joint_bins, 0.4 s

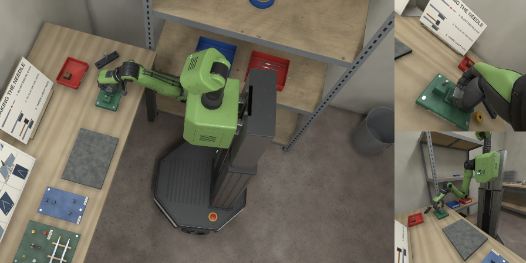R joints 5 9 126 -95 11, 469 -212 60, 0 -4 -100, 99 -17 1, 23, tips 15 26 124, 24 64 126, 6 64 125, -10 43 56. Torso joints 679. Base. Camera 130 606 1774, -3 -36 -93, -99 -9 7

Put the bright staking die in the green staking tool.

124 128 125 135 129 21 128 128 128 128 128 128 128 128 128 128 128 128 128 128 128 128
